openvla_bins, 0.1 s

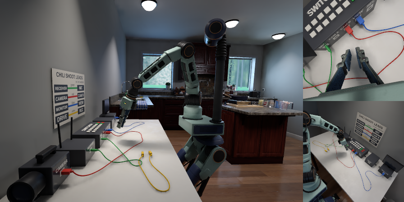R -193 147 944, -37 90 21, 35 -7 93, 18. Base. Camera 352, 2 -100 -10

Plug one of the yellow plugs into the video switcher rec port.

138 131 114 129 146 124 33 128 128 128
